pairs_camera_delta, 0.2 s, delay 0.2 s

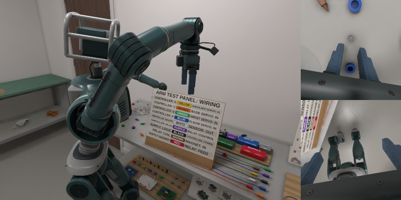R 140 -54 714, 0 93 37, 4 37 -93, 110. L 66 97 1505, -14 95 28, -53 -31 79, 27. Base. Camera 701, 0 -93 -37

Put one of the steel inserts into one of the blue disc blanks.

R: position x=+0 y=+0 z=+0 | L: position x=-15 y=+24 z=-4 rotation rx=+0.0 ry=-0.1 rz=+0.0 | base forward=+0 left=+0 turn_left=+0.0
